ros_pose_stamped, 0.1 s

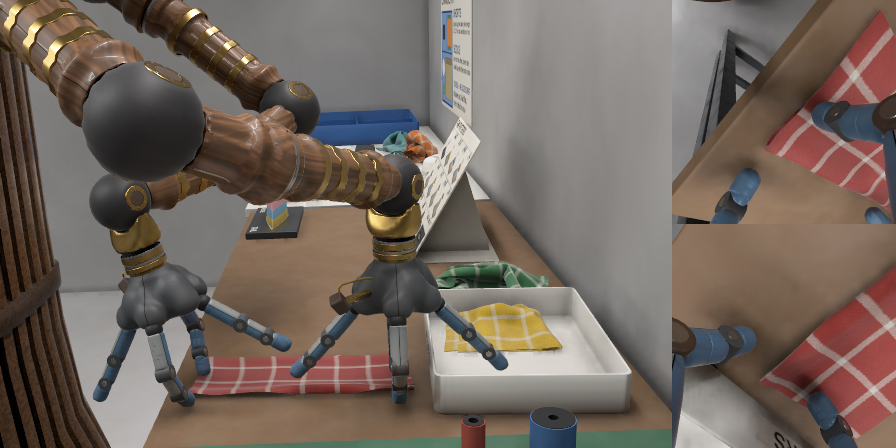R 610 -207 25, 0 0 -100, -2 100 0, 70, tips 0 -45 179, 144 0 160, 0 44 179, -146 0 157. L 312 -202 23, 27 0 -96, 4 100 2, 70, tips 0 45 179, 146 0 158, 0 -45 179, -146 0 157. Base. Camera 589 -1220 522, -5 97 -26, 100 5 -4
right_pose: {position: {x: 0.6100, y: -0.2071, z: 0.0246}, orientation: {x: -0.012, y: 1.000, z: 0.000, w: 0.001}}
right_gripper: {position: 0.0697}
right_thumb: {thumb_x: 0.0000, thumb_y: -0.0448, thumb_z: 0.1790}
right_index: {index_x: 0.1435, index_y: 0.0001, index_z: 0.1598}
right_middle: {middle_x: -0.0002, middle_y: 0.0444, middle_z: 0.1790}
right_ring: {ring_x: -0.1461, ring_y: -0.0001, ring_z: 0.1575}
left_pose: {position: {x: 0.3122, y: -0.2024, z: 0.0234}, orientation: {x: 0.022, y: 0.990, z: 0.005, w: 0.138}}
left_gripper: {position: 0.0703}
left_thumb: {thumb_x: 0.0000, thumb_y: 0.0451, thumb_z: 0.1791}
left_index: {index_x: 0.1461, index_y: 0.0001, index_z: 0.1576}
left_middle: {middle_x: -0.0002, middle_y: -0.0449, middle_z: 0.1790}
left_ring: {ring_x: -0.1463, ring_y: -0.0001, ring_z: 0.1573}
base: {forward: 0.0000, left: 0.0000, turn_left: 0.000}

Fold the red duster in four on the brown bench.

right_pose: {position: {x: 0.6092, y: -0.2102, z: 0.0245}, orientation: {x: -0.012, y: 1.000, z: 0.000, w: 0.001}}
right_gripper: {position: 0.0698}
right_thumb: {thumb_x: 0.0000, thumb_y: -0.0450, thumb_z: 0.1790}
right_index: {index_x: 0.1462, index_y: 0.0001, index_z: 0.1573}
right_middle: {middle_x: -0.0001, middle_y: 0.0452, middle_z: 0.1786}
right_ring: {ring_x: -0.1470, ring_y: -0.0001, ring_z: 0.1568}
left_pose: {position: {x: 0.3122, y: -0.2054, z: 0.0239}, orientation: {x: 0.022, y: 0.990, z: 0.005, w: 0.138}}
left_gripper: {position: 0.0702}
left_thumb: {thumb_x: 0.0000, thumb_y: 0.0452, thumb_z: 0.1791}
left_index: {index_x: 0.1457, index_y: 0.0001, index_z: 0.1580}
left_middle: {middle_x: -0.0003, middle_y: -0.0450, middle_z: 0.1789}
left_ring: {ring_x: -0.1463, ring_y: -0.0001, ring_z: 0.1575}
base: {forward: 0.0000, left: -0.0001, turn_left: 0.000}
